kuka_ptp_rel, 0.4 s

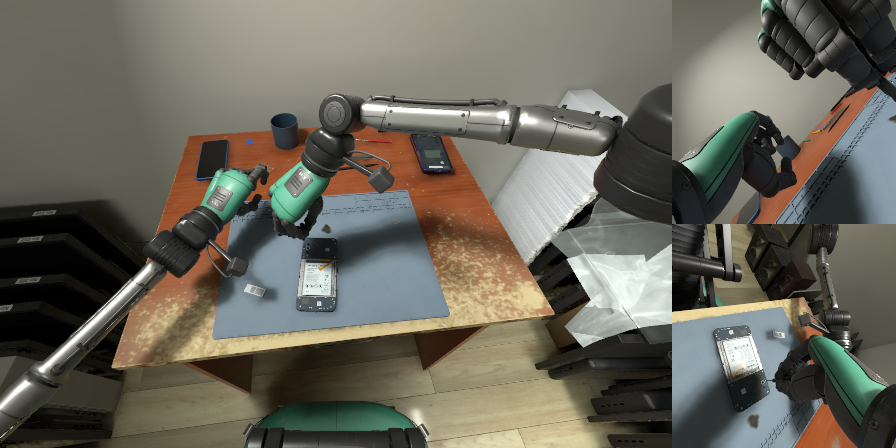R joints 95 20 -99 85 115 -61 -73, 448 60 841, 13 -1 -99, -59 80 -9, 0, tips 12 38 124, 21 48 122, 4 55 123, -9 33 67, -19 34 62. L joints 8 39 -22 107 2 -2 26, 569 159 826, 73 -26 -63, -52 38 -76, 10, tips 17 -29 107, 18 -65 108, 6 -43 74, -10 -40 66, -21 -40 60. Torso joints 217. Base. Head 0 44. Camera 148 0 1258, 60 0 -80, 0 -100 0

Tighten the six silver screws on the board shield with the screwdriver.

R: PTP_REL {A1 0.78, A2 1.92, A3 -1.07, A4 3.51, A5 -2.75, A6 5.05, A7 9.86}
R: GRIP(0.4)
L: GRIP(10.3)
